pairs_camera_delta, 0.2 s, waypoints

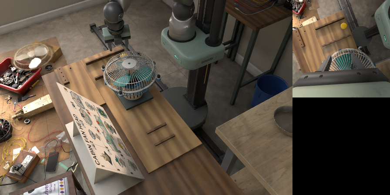R -126 -232 1175, -1 40 92, 97 -20 10, 62. Base. Camera 1797, -4 -65 -76

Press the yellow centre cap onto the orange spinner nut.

position x=-1 y=-21 z=+43 rotation rx=-8.2 ry=+1.2 rz=-0.6 | base forward=+0 left=+0 turn_left=+0.0
